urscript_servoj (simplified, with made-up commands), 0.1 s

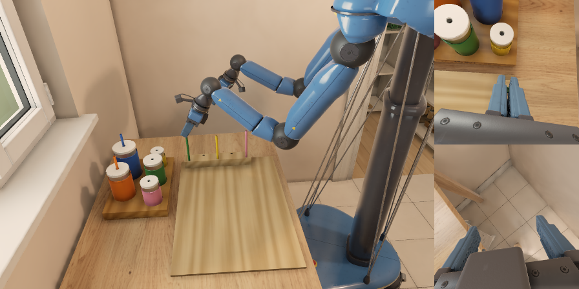R joints 0 21 93 0 -85 8, 660 -215 884, 49 0 -87, -12 -99 -6, 94. L joints -6 21 102 -12 -94 -161, 638 204 930, 49 15 -86, 29 -96 0, 7. Torso joints 644. Base. Camera 95 1162 1587, 33 -77 -55, -93 -36 -5
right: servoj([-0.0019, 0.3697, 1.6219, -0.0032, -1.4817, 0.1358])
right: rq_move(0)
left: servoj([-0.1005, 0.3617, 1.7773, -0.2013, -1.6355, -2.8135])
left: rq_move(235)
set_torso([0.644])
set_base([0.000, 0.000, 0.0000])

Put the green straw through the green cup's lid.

left: servoj([-0.1007, 0.3701, 1.7870, -0.2018, -1.6528, -2.8171])
left: rq_move(255)
set_base([0.000, 0.000, -0.0001])
